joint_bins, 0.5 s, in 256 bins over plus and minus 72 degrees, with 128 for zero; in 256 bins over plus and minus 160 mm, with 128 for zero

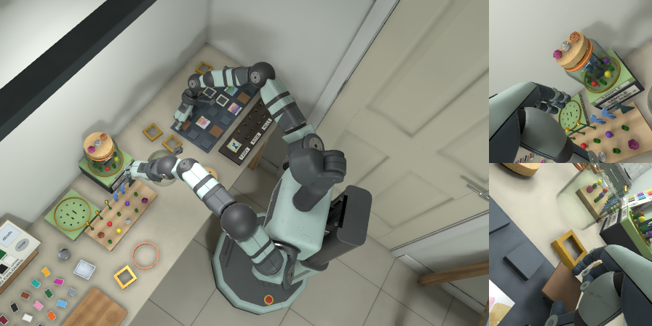R joints 116 39 13 75 -11 -45 -94, 547 -305 35, 0 0 -100, 31 95 0, 26, tips 13 13 91, 14 66 92, 5 37 54, -8 35 49. L joints 152 -5 32 93 29 -22 7, 562 37 266, 0 0 -100, -100 0 0, 81, tips 13 10 103, 18 -89 104, 3 -89 105, -11 -90 102. Torso joints 703. Base. Camera 278 449 1526, -1 -41 -91, -95 -28 14

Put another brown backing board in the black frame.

169 145 92 175 138 143 105 34 128 128 128 128 128 128 128 128 128 128 128 128 128 128 128 127 128 128 128 255 128 128 128 128 128 128 128 128 128 128 128 128 128 128 128 128
